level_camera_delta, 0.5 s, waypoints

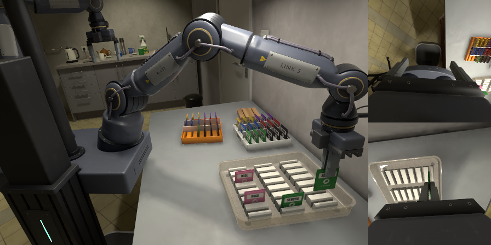R 320 374 452, 0 100 0, 7 0 -100, 5. L -369 119 1042, 0 100 0, 99 0 -14, 110. Base. Camera 500, -4 41 91, 99 11 0

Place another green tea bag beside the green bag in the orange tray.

R434473585500539500501 L500500501500500500500 B500500500
